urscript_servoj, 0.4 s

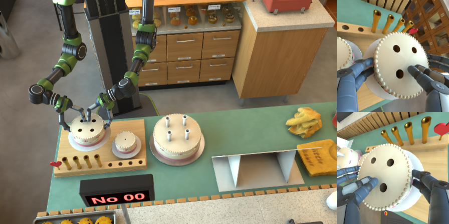R joints 42 0 96 73 -104 54, 500 -338 958, 61 32 -73, 2 -92 -39, 71, tips 0 -41 145, 12 47 146, -12 48 146. L joints -35 16 74 69 -60 65, 527 -244 957, 36 -59 -72, -49 -78 39, 71, tips 0 41 146, 12 -48 147, -12 -47 147. Torso joints 732. Base. Camera 1521 -235 2169, -59 22 -78, 36 93 -1
servoj([0.7277, -0.0084, 1.6754, 1.2718, -1.8190, 0.9503]) # right
rq_move(112) # right
set_thumb([0.000, -0.041, 0.145]) # right
set_index([0.012, 0.047, 0.146]) # right
set_middle([-0.012, 0.048, 0.146]) # right
servoj([-0.6062, 0.2857, 1.2993, 1.2038, -1.0395, 1.1320]) # left
rq_move(111) # left
set_thumb([0.000, 0.041, 0.146]) # left
set_index([0.012, -0.048, 0.147]) # left
set_middle([-0.012, -0.047, 0.147]) # left
set_torso([0.732])
set_base([0.000, 0.000, 0.0000])

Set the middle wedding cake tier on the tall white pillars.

servoj([0.5769, -0.0224, 1.9076, 1.3159, -1.7596, 1.1984]) # right
rq_move(146) # right
set_index([0.012, 0.025, 0.144]) # right
set_middle([-0.012, 0.022, 0.144]) # right
servoj([-0.4978, 0.2552, 1.5655, 1.1442, -1.2176, 1.3226]) # left
rq_move(147) # left
set_index([0.012, -0.024, 0.144]) # left
set_middle([-0.012, -0.025, 0.145]) # left
set_base([0.000, 0.000, -0.0002])
